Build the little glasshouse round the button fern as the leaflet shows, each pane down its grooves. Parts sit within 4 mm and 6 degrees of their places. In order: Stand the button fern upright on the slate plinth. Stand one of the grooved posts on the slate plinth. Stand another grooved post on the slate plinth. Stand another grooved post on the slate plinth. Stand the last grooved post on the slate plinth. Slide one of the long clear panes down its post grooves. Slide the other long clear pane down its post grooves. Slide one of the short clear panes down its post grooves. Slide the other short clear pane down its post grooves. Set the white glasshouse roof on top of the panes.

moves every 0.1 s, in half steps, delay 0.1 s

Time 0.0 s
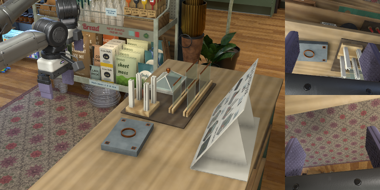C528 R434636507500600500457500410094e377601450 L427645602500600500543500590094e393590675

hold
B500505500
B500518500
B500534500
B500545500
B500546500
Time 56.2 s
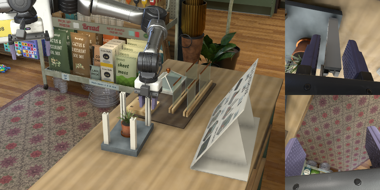C528 R410618533500600500404500471094e329583537 L503686569499600500594501467038e510625649

L500486500
L500466500
L503446501
L504434505
L518438523500500500494
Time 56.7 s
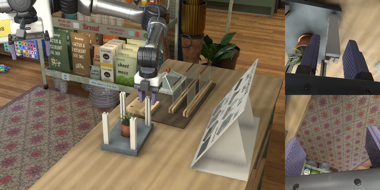C528 R410618533500600500404500471094e329583537 L503675569500600500595500467038e511621650

L540454548
L563474576500502500500
L576490592500504500500
L582498600500506500500
L585500603
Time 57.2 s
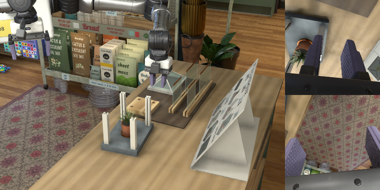C528 R410618533500600500404500471094e329583537 L517669586500600500594500465032e512612669

L585502603500504500500
L584502601500504500500
L584502601499506498500
L584502601
L584502601502504499500e486474545
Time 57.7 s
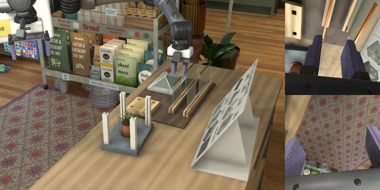C528 R410618533500600500404500471094e329583537 L542669616500600499592500461032e509600687

L584500601500504500500e487480536
L584500601500506500500e488482529
L583502604e492488521
L580506596499504498500e495498513
L575514590499504498500
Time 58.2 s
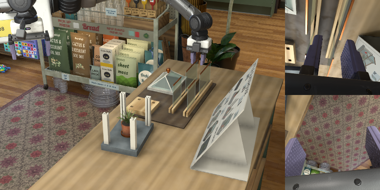C528 R410618533500600500404500471094e329583537 L564670642500600499590500457032e507597694

L558524571
L536532543502502499500
L517530519
hold
hold
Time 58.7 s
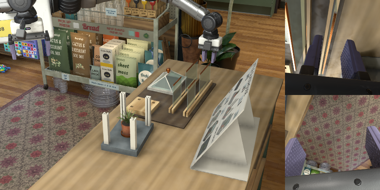C528 R410618533500600500404500471094e329583537 L573676653500600500590500455032e508600692

L500500500
hold
L500510500
L499528503
L497540503500500500468
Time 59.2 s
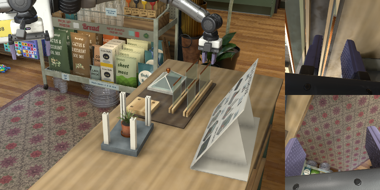C528 R410618533500600500404500471094e329583537 L573679653500600500590500456032e508600691

L499540503
L500528500
L500514500
hold
hold
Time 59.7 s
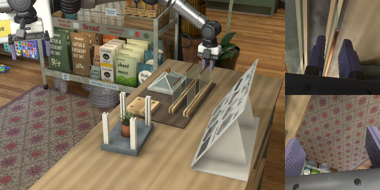C528 R410618533500600500404500471094e329583537 L573685654500600500590500456010e509602689

hold
hold
hold
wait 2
L500480500
L500458500
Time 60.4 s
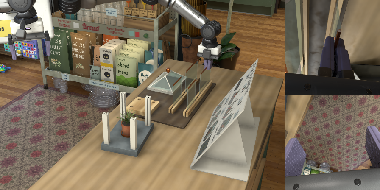C528 R410618533500600500404500471094e329583537 L573685654500600500590500455002e508602690

L500436500
L496424495
L487406490500498500500
L474396480
L453402461500498500500
